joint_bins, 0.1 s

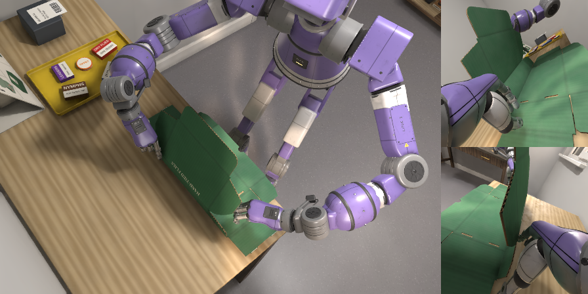R joints 66 43 -27 86 80 -91 -40, 499 -245 74, -23 -4 -97, 41 90 -14, 72, tips 15 -12 123, 15 106 124, 6 44 75, -10 40 66. L joints 73 50 -61 88 117 -44 -70, 520 118 44, 12 -36 -93, -25 89 -38, 18, tips 15 -30 124, 21 -63 125, 4 -64 126, -12 -63 122. Torso joints 405. Base. Camera 998 166 1201, -47 -17 -87, -54 83 13

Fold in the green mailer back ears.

128 128 128 128 128 128 128 191 128 128 128 128 128 128 128 128 128 128 128 128 129 123 128 118 131 125 120 49 128 128 128 128 128 128 128 128 128 128 128 128 128 128 128 128
